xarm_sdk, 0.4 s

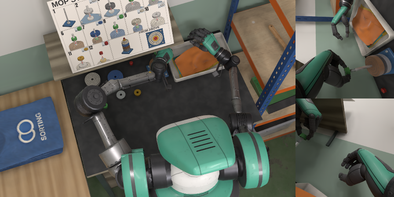R 710 -119 134, 62 71 -34, 27 21 94, 20, tips 15 29 124, 21 64 125, 4 65 125, -12 64 122, -28 67 109. L 624 52 182, 65 38 -66, -52 86 -1, 10, tips 15 -29 124, 15 -65 125, 7 -45 63, -10 -43 56, -22 -42 51. Base. Camera -278 143 1709, 41 -1 -91, -12 -99 -4
right.set_servo_cartesian([710.1, -119.0, 134.1, 109.8, -3.6, 137.9])
right.set_gripper_position(179)
right.move_thumb(14.9, 29.2, 124.4)
right.move_index(21.2, 64.1, 125.3)
right.move_middle(4.1, 64.6, 125.1)
right.move_ring(-12.2, 64.3, 121.6)
right.move_little(-27.7, 67.2, 109.2)
left.set_servo_cartesian([624.0, 52.3, 182.1, -179.0, 48.7, -148.1])
left.set_gripper_position(91)
left.move_thumb(15.1, -29.5, 124.0)
left.move_index(15.1, -64.6, 124.7)
left.move_middle(6.8, -45.0, 62.9)
left.move_ring(-10.1, -43.5, 55.5)
left.move_little(-22.1, -42.1, 51.0)
base.move(0.0, 0.0, 0.0)

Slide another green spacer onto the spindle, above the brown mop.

right.set_servo_cartesian([710.3, -118.9, 134.0, 109.8, -3.6, 137.9])
right.move_thumb(14.9, 29.1, 124.8)
right.move_index(21.3, 64.3, 125.3)
right.move_middle(4.1, 64.7, 125.1)
right.move_ring(-12.2, 64.5, 121.7)
right.move_little(-27.7, 67.1, 109.2)
left.set_servo_cartesian([623.4, 52.3, 176.9, -179.0, 50.0, -148.1])
left.set_gripper_position(0)
left.move_thumb(16.2, -41.9, 120.8)
left.move_index(17.6, -52.7, 121.6)
left.move_middle(6.8, -44.6, 62.9)
left.move_ring(-10.2, -43.7, 55.3)
left.move_little(-21.4, -41.2, 50.9)
base.move(-0.1, -0.3, 0.0)
